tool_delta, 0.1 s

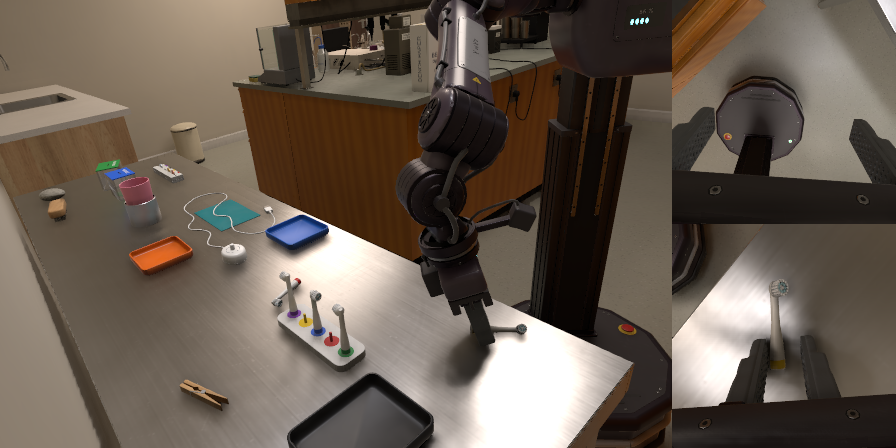R 148 401 462, 31 95 -3, -8 0 -100, 26. L 456 121 533, 0 100 0, -100 0 10, 110. Camera 417, -5 45 89, 99 11 0

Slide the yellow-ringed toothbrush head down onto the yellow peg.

R500500499500499500500 L500500500500500500500
